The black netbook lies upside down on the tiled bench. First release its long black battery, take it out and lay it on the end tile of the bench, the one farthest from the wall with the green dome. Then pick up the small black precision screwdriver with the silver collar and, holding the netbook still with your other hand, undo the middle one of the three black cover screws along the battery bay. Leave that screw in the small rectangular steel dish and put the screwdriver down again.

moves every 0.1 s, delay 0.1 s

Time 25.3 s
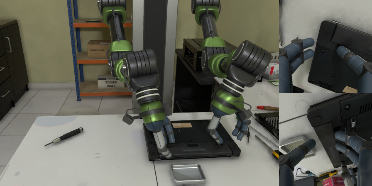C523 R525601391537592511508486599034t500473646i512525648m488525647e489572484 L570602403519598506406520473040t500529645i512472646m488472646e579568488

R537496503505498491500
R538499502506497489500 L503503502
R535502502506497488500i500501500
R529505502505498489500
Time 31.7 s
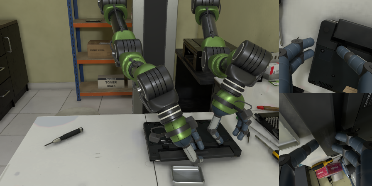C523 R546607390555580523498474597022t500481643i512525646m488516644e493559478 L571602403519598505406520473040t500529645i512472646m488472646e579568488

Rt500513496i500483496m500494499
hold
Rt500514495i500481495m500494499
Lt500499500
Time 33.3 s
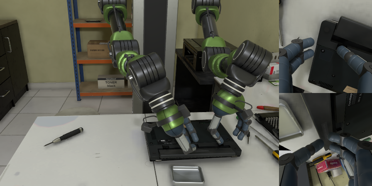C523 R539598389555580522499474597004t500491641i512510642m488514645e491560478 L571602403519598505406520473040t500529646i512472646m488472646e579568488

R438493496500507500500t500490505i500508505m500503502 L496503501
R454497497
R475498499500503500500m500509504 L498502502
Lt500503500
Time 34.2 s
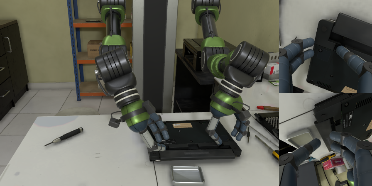C523 R520595387557581518506474596016t500483645i512516647m488516647e481564478 L570603403520598506406521473040t500529645i512472646m488472646e579568488

R512500502498496508500 L501496501
R521501504496494513500 L502494501
R526502504495493517500 L504493502
R530503505494492520500i500501500 L506494502499499500500t500499500
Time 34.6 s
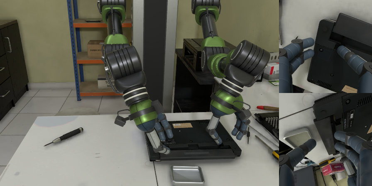C523 R524596387548586518504477597033t500474645i512524647m488525647e484563478 L570602403520598506406521473041t500530646i512472646m488472646e579568488

R531503504494491521500 L507498502
R532503504494491521500 L506503502
R532504504494491521500 L504505501
R532503505494491521500 L502506501
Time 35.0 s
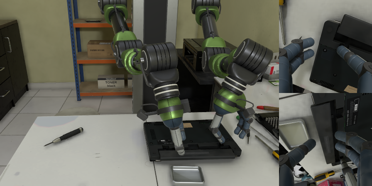C523 R535598388521597515498485599034t500474645i512525647m488525647e497559479 L572601404520598505406520472040t500529646i512472646m488472646e580568489

R530505505495491519500
R526507504495493515500 L501505501
R521511503497495511500
R514512502 L501505501501500499500t500501500
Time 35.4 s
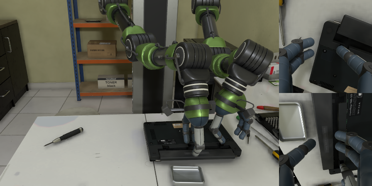C523 R543600389503599511492490599034t500474645i512525647m488525647e505554480 L572601404519598505406520472040t500528645i512472646m488472646e580568489

R508512501
R503510501
R500508499 L502504502
R500504499
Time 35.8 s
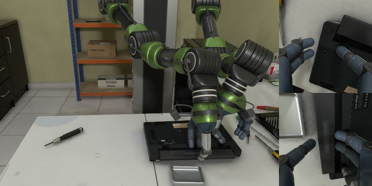C523 R546604389499600510491490599034t500474645i512525647m488525647e509552480 L572602404519598505406520472039t500528645i512472646m488472646e580568488

R500502498 Lt500502501
R500500497
hold
R499500499
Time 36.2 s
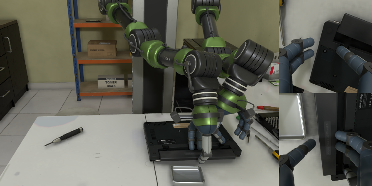C523 R546605388499599510491490599035t500474645i512526647m488526647e509550480 L572602404519598505406520472040t500529645i512472646m488472646e580568489

R499502501
R499503502
R499504503 Lt500501501
R499505503
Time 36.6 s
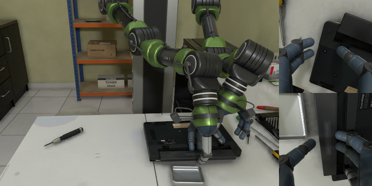C523 R546605388499600510491490599034t500474645i512526647m488526646e509548479 L572602404519598505406520472040t500529645i512472646m488472646e580568489

hold
Lt500501501
R500502501
R500500501
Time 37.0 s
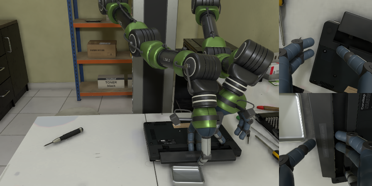C523 R546607388499599510491490599034t500474645i512525647m488525646e509550479 L572602404519598505406520472040t500529645i512472646m488472646e580568488

hold
Lt500502501
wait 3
R499499501
Lt500502501
hold
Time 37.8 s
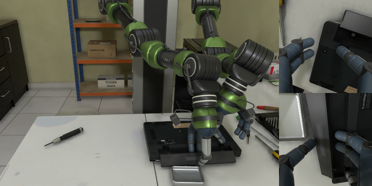C523 R546607388499600510491490599034t500474645i512525647m488525646e509549479 L572601404519598505406520472040t500529645i512472646m488472646e580568489

hold
Rt500497500i500503500m500503500 L500505501
R499499501499500500500 L498505501t500503501
R500499500 L495505501
R501500499498500500500i500501500m500501500 L493505501
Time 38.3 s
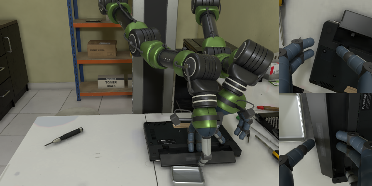C523 R546606388499600509491491599039t500471645i512527647m488528647e509549479 L572602403519598505406520472039t500528645i512472646m488472646e580568488

L491504501
L490504501t500505502
L491504501t500506502
L493504501
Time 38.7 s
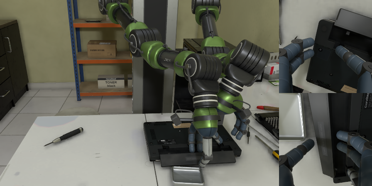C523 R546607388499600508491492599040t500471645i512528647m488528647e509550480 L569602403519598505406520472037t500526645i512472646m488472646e578568488

L496502501t500508502
L498500501
L500496500t500510501
L502492496t500510501
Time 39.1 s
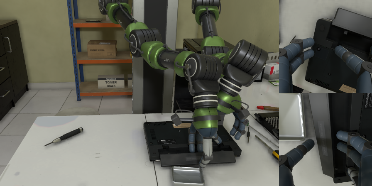C523 R546607387499600508491492599040t500471645i512528647m488528647e509550480 L569602403520598506406520472037t500526646i512472646m488472646e578567488

L504491489t500510501
R499499502 L507492481t500499499
L508495477t500495499
L507499477
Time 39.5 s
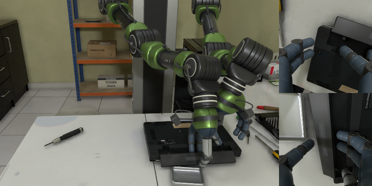C523 R546607387499600508491492599040t500471645i512528647m488528647e509550480 L570599399520598506406521472045t500534646i512472646m488472646e578563485

L505503483
L503506490t500498500
L501507497
L500505501
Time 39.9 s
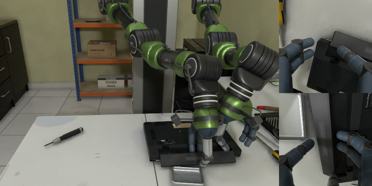C523 R546607387499600508491492599040t500471645i512528647m488528647e509550480 L572601393520598507406521472041t500530646i512472646m488472646e579552481

L500503504
L500503506
L500503506
L500503505
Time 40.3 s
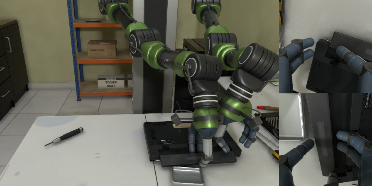C523 R546607387499600508491492599040t500471645i512528647m488528647e509550480 L572601393520598506406520472040t500529646i512472646m488472646e580553481

L500503504
Lt500501500
hold
hold
R499500501t500508500i500495500m500492500
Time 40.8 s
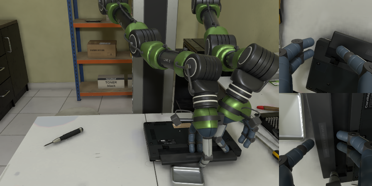C523 R546607387499600508491492599040t500471645i512528647m488528647e509550480 L572602394520598506406520472040t500529645i512472646m488472646e580555482

Rt500510500m500490500
Rt500505500i500495500m500495500
Rt500498500i500495500m500499500
Ri500495500
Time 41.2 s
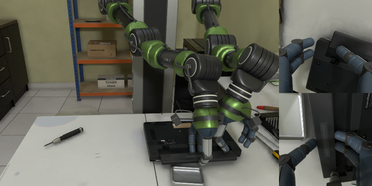C523 R546607387499600508491492599031t500475646i512523647m488524647e509549479 L572602394520598506406520472040t500529645i512472646m488472646e580555482

Rt500506498i500497499m500496499 Lt500502501
R499501501t500514496i500492497m500490497
Rt500521493i500487495m500485495
Rt500520493i500485495m500484495
hold
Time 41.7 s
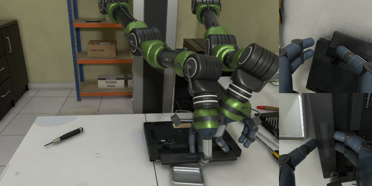C523 R546607387499600508491492599027t500478645i512522646m488523646e509549479 L572602394519598506406520472040t500529645i512472646m488472646e580555482

Rm500483495
hold
L500501502
L500499502
L500496505
L499493508
R499499502 L498490514
R499497502 L496489521t500499499
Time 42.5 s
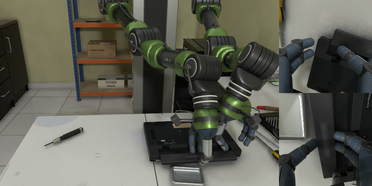C523 R546607387499600508491492599027t500478645i512522646m488523646e509549479 L572600396520598506406521472041t500530646i512472646m488472646e579558483

R499494502 L496490524
R499489502 L496492523
R499484502 L498494517
R498480503
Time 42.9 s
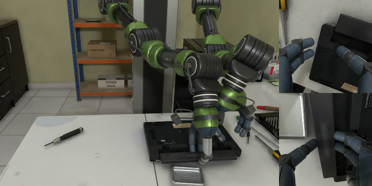C523 R546604387499600508491492599027t500478645i512522646m488522647e509549479 L571598403520598506406521472040t500529645i512472646m488472646e579566487

R497480503
R497483502
R498488501
hold
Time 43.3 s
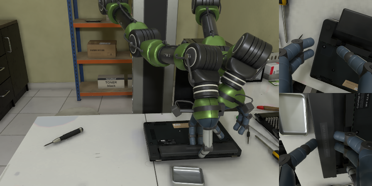C523 R546600387499600508491492599027t500478645i512522646m488522647e509550479 L571597403520598506406521472040t500529645i512472646m488472646e579566487

R499496502
hold
hold
hold
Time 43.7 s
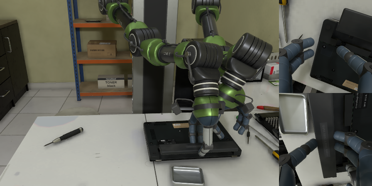C523 R546599387499600508491492599027t500478645i512522646m488522647e509549479 L571597403520598506406521472040t500529645i512472646m488472646e579566487

hold
hold
L499499502
L499498502
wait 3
R493498502500501500500
R485497501500502500500 L498499501
R472497500500504500500 L491499501
R461497499500505500500 L481499500
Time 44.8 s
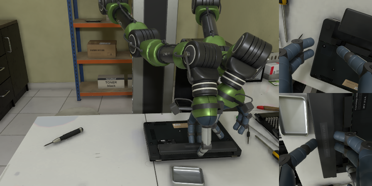C523 R544598387499600508492492599027t500478645i512522646m488522647e508550479 L571597404520598506406521472040t500529645i512472646m488472646e579566487

R449497499499508500500 L466499499
R440497499499510500500 L453500497
R435498499499512500500 L442500496
R433499499499512500500 L438500496
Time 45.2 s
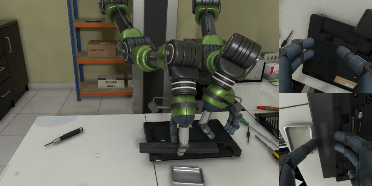C523 R527598386500600507501493600027t500478645i512522646m488522647e498560480 L559597402520598506406521472040t500529645i512472646m488472646e572563486

R433500499499513500500 L437500497
R433500499498513501500 L440500497
R435501499498513501500 L448503497
R437502499498512501500 L458506498
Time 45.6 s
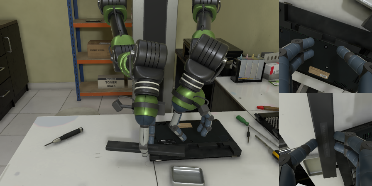C523 R504598385501600505516495599027t500478645i512522646m488522647e488567481 L538598401520598506406521472040t500529645i512472646m488472646e561556485

R443506499499510501500 L472509499
R451510499499508501500 L484511500
R462514499 L494510501
R472517500500503500500 L499507501
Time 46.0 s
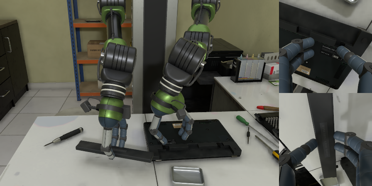C523 R485601384501600504527496596027t500478645i512522646m488522647e480570481 L529601400520598506406521472040t500529645i512472646m488472646e558552484

R481517500500501500500
R488515501 Lt500501501
R494512500
R498508501
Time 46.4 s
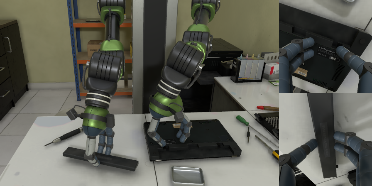C523 R479606383501600504529496596027t500478645i512522646m488522647e477571482 L528602399520598506406521472039t500528645i512472646m488472646e558552484

R500505501
R500503501
Lt500503501
hold
